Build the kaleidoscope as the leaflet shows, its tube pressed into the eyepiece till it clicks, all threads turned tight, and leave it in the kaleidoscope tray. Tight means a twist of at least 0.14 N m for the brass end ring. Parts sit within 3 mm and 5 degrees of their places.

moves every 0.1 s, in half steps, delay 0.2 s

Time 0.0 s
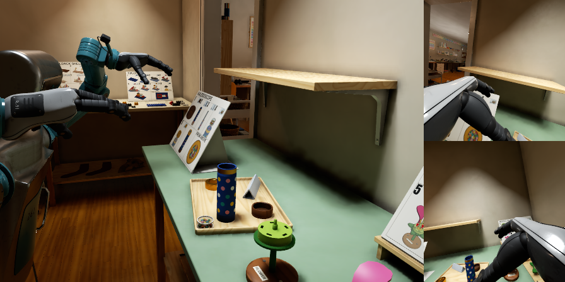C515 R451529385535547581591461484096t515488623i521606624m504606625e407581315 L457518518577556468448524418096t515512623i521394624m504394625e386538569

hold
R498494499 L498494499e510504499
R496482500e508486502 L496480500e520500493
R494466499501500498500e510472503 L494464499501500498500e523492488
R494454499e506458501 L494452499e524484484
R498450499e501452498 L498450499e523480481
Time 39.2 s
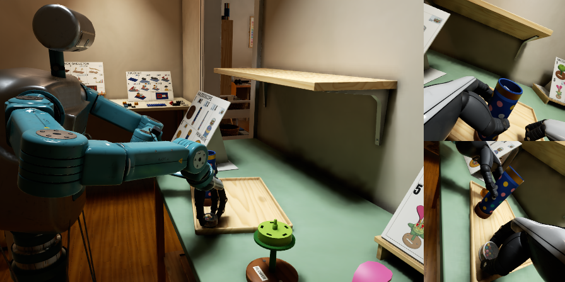C515 R500602442500600500556500583037t515519625i521571626m504571625e441541369 L498585474560546435427500432042t518482624i521426625m505425625e440572559

Rt501510498i500494499m501500499
Rt501509498i500495499
Rm500498499
Ri500495499m500497499
R500496500
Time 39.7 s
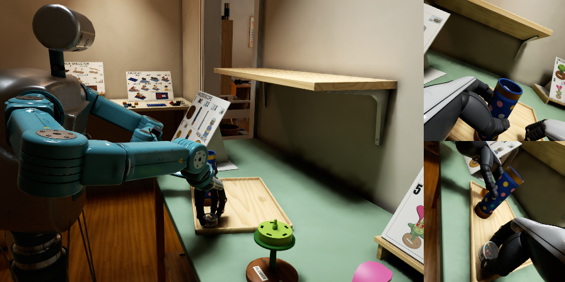C515 R500602442500600500556500583035t515521624i521571625m504571625e441541369 L498585474560546435427500432042t518482624i521426625m505425625e440572559

R500476500500496500500
R501450498500490500500t500508499
R499424497502482501500
R498404499502478501500i500494499
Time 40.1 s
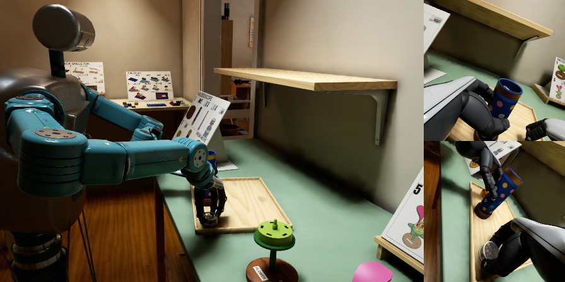C515 R500599442500600500555500584035t516521624i521571625m504571625e441540368 L498585474560546435427500432042t518482624i521426625m505425625e440572559

R496392507500472500500t501509499m500497499
R497390517500468500500t501510499i499493499m500496499
R497402528499464502500t501511498e537468528
R497416540499462502500
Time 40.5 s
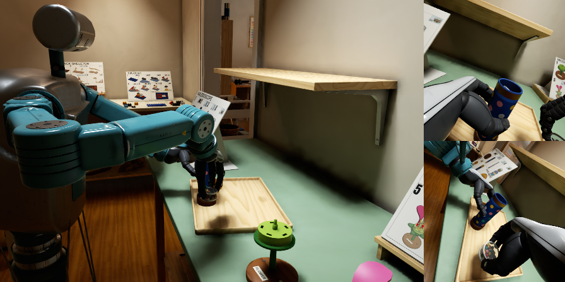C515 R500581442501600501541499591035t515521624i522571625m504571625e441537369 L498585474560546435427500432042t518482624i521426625m505425625e440572559

R497434552500460500500
R497450561500460500500
R496466570500462500500
R498478575500462500500
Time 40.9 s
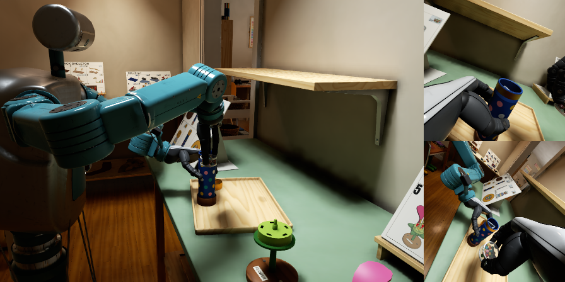C515 R499562450500600501514499599035t515521624i521571626m504571625e450531376 L498585474560546435427500432042t518482624i521426625m505425625e440572559

R498492575500464500500e550486569
R497502572500466500500e540490563
R499516553500476500500
R500528532500486500500
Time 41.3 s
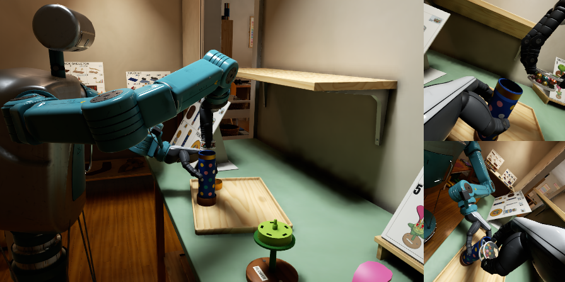C515 R498557467500600500483500598035t515521624i521571626m504571625e463527393 L498585474560546435427500432042t518482624i521426625m505425625e440573559

R499522513
hold
hold
Lt499478495m500509498
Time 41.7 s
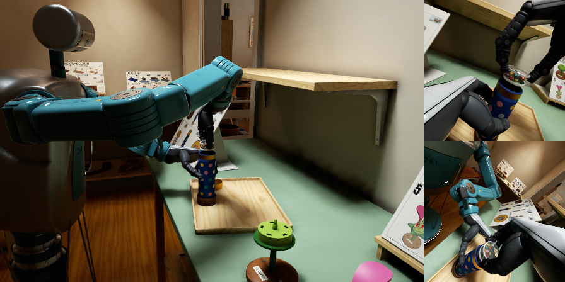C515 R498561474500600500473500596035t515521624i521571626m504571625e466529397 L498585474560546435427500432042t518482624i521426625m505425625e440572559

hold
R502504501499500502500
R502508501498500503500
R502512501498500503500 L500502500
R501512498498500503500
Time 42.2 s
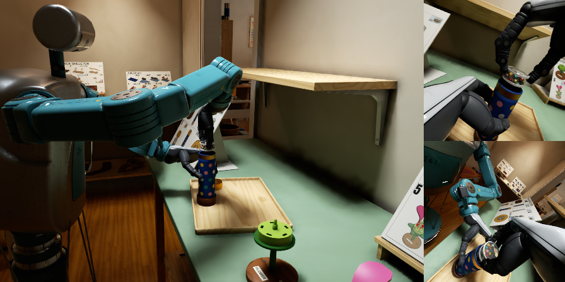C515 R498561474499600500474500596035t515521624i521571626m504571625e466529397 L498585474560546435427500432042t518482624i521426625m505425625e440572559

R501510498
R500510500
R500510500
R500510500
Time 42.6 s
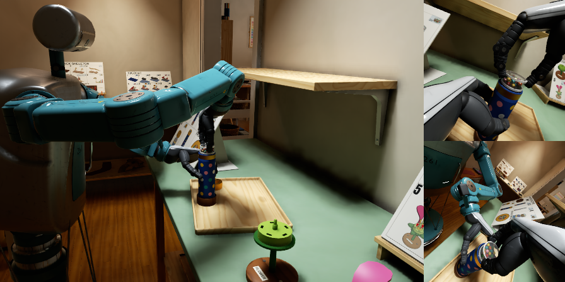C515 R498563474497600499474500596035t515521624i521571626m504571625e466530398 L498585474560546435427500432042t518482624i521426625m505425625e440572559

hold
hold
R500502500
hold
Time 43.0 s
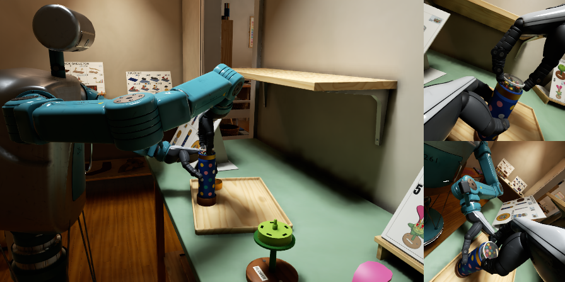C515 R498565474497600499474500596035t516521624i521571626m504571625e466531398 L498585474560546435427500432042t518482624i521426625m504425625e440572559

hold
hold
Rt500505499i500496499m500498499
Rt500501500i500499500m500499500
Rt500499500i500501500m500501500
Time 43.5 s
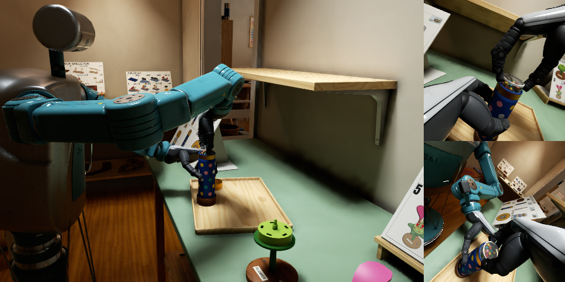C515 R498565474497600499474500596035t516521624i521571626m504571625e466531397 L498585474560546435427500432042t518482624i521426625m504425625e440572559

Rt500499500i500502500m500502500
Rt500498500i500503500m500503500
Rt500497500i500503500m500504500
Rt500496500i500505500m500507501
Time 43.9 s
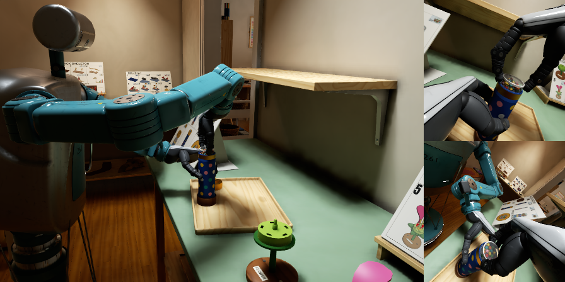C515 R498565474497600499474500596039t516519624i521574626m504572624e466531397 L498585474560546435427500432042t518482624i521426625m504425625e440572559

Rt500498500m500507501
Ri500502500m500503501
hold
Rm500499500
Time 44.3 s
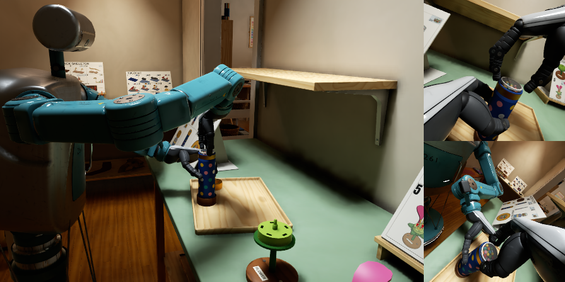C515 R498565474497600499474500596047t516516624i521578626m504579625e466531397 L498585474560546435427500432042t518482624i521426625m504425625e440572559

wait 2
R502478504500498500500t499495500i500505500m500505500
R504460514500494500500t499489500i500510500m500511500
R507464536500482500500
R511484560501470498500t500494500
R514504571501464498500e528492591
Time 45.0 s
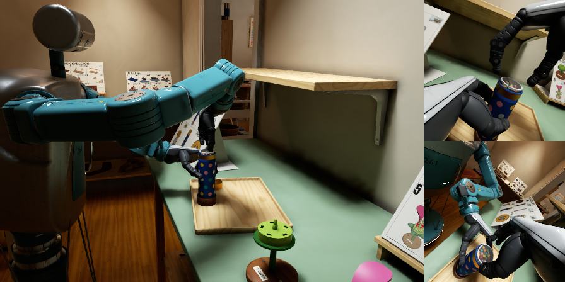C515 R498561475497600499472500596057t515511624i521583626m504583626e467529400 L498585474560546435427500432042t518482624i521426625m504425625e440572559

R512518570501464498500
R513534565499464497500
R511550560501464498500
R509570552501464498500
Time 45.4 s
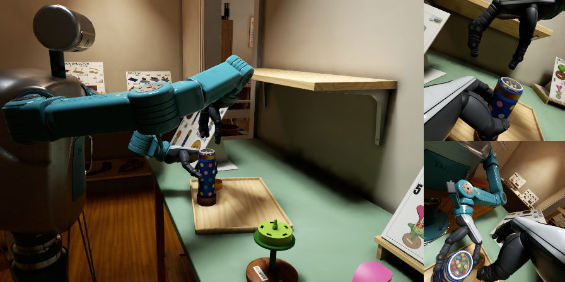C515 R501561489498600499449500586068t515505624i521588626m504589626e473528418 L498585474560546435427500432042t518482624i521426625m504425625e440573559

R508586542501464498500
R506594529501470498500
R504590516501476498500
R502572508501484498500
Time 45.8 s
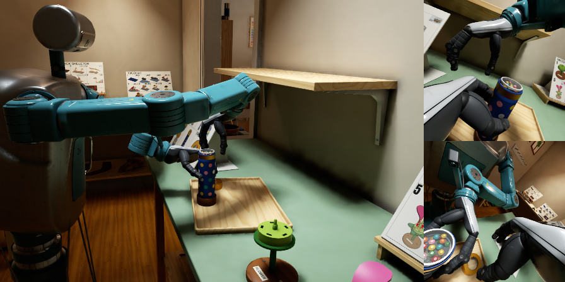C515 R503575500499600499428500569068t515505624i521588626m504589626e474535437 L498585474560546435427500432042t518482624i521426625m504425625e440573559

R502550504499490497500e495516520
R502526501
R500508500500498500500
hold
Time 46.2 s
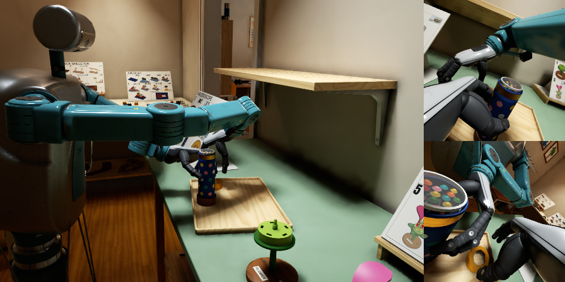C515 R503591502500600500419500559068t515505624i521588626m504589626e473542446 L498585474560546435427500432042t518482624i521426625m504425625e440573559

hold
R500518500
R501536498501502498500
R501542498
